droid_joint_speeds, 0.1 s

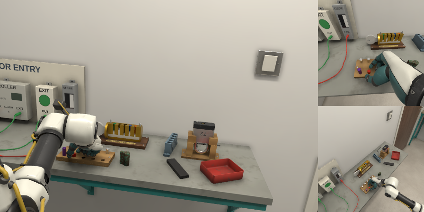R joints -9 13 113 18 -54 45, 450 -232 32, 28 53 -80, 88 -47 0, 12, tips 15 27 124, 15 66 125, 7 44 74, -10 40 66, -21 39 59. Torso joints 432. Base. Camera -321 -466 441, 96 -3 -29, -1 -100 7

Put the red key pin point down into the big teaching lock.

[0.00, 0.00, 0.00, 0.00, 0.00, 0.00, 0.87, 0.000, 0.000, 0.000, 0.000, 0.000, 0.000, 0.000, 0.000, 0.000, 0.000, 0.000, 0.000, 0.000, 0.000, 0.000, 0.000, 0.000, 0.000, 0.00]
